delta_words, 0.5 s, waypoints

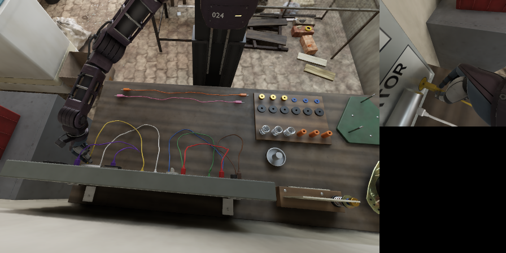R -410 675 124, 36 71 -60, -86 50 7, 3, tips 12 29 105, 13 52 106, 5 36 61, -8 34 54, -18 33 49. Base. Camera 739, -2 93 36, 100 3 0

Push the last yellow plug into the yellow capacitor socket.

R up 1 near 2 close 3t501508499i501491499m500500501r500500501l500500501 B500500500
